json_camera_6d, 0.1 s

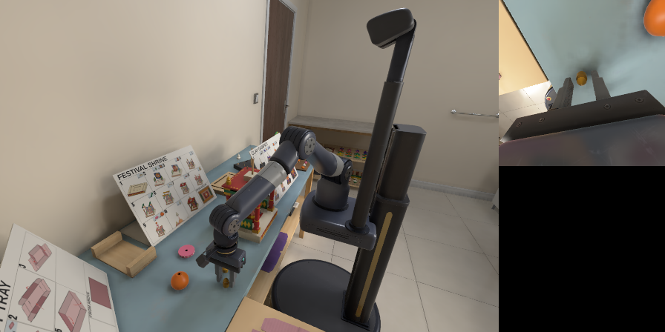R -73 352 719, -3 92 39, -91 -19 37, 36. Base. Camera 632, 3 -92 -39
{"arm": {"position": [-0.073, 0.352, 0.719], "rotation": [-0.418, 0.337, -0.843, -0.908, -0.190, 0.374], "gripper": 0.036}, "base": [0.000, 0.000, 0.000]}

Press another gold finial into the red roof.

{"arm": {"position": [-0.073, 0.362, 0.723], "rotation": [-0.418, 0.336, -0.844, -0.908, -0.191, 0.374], "gripper": 0.036}, "base": [0.000, 0.000, 0.000]}
